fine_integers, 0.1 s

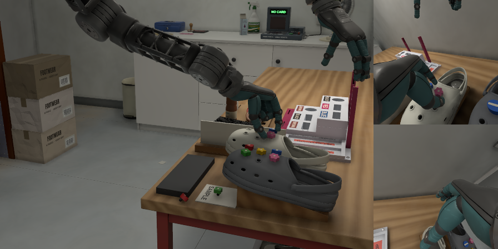R 432 -333 284, 14 4 -99, -49 -87 -10, 96, tips 15 -12 123, 21 106 124, 4 106 125, -13 107 122. L 327 -197 137, 3 -35 -94, -90 40 -18, 19, tips 15 -23 125, 15 -71 126, 6 -43 74, -10 -40 66. Base. Camera -620 -507 476, 82 47 -32, 50 -87 0
43211,-33350,28428,-29605,7902,-1939,9600,1494,-1202,12307,2112,10563,12424,394,10632,12533,-1255,10667,12163,32731,-19654,13676,15639,-24922,4701,1940,1529,-2257,12457,1510,-7083,12560,627,-4310,7388,-998,-4049,6557,0,0,0

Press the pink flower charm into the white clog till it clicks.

43206,-33357,28431,-29607,7907,-1938,9600,1492,-1200,12307,2113,10562,12425,393,10631,12533,-1256,10666,12164,31968,-19554,14543,16035,-25465,4140,1937,1517,-2181,12426,1502,-7053,12554,616,-4328,7439,-996,-4049,6569,-12,-2,0
